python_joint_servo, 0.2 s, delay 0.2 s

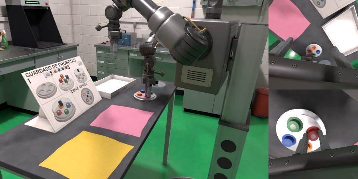R joints 91 18 -116 121 -67 -12 -39, 397 -142 39, 0 0 -100, -75 66 0, 29. L joints 126 -2 -119 82 -64 39 -143, 544 24 311, 1 0 -100, 68 -73 1, 110. Torso joints 740. Base. Camera -119 960 532, 46 -82 -36, -87 -50 3
right.servo_j([1.586, 0.320, -2.019, 2.109, -1.176, -0.207, -0.679])
right.gripper.move(0.029)
left.servo_j([2.203, -0.041, -2.082, 1.431, -1.123, 0.687, -2.494])
left.gripper.move(0.110)
torso.move(0.740)
base.move(0.000, 0.000, 0.000)

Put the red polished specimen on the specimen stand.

right.servo_j([1.581, 0.320, -2.021, 2.103, -1.174, -0.212, -0.684])
right.gripper.move(0.044)
left.servo_j([2.203, -0.042, -2.083, 1.430, -1.123, 0.688, -2.495])
base.move(0.000, 0.000, -0.001)
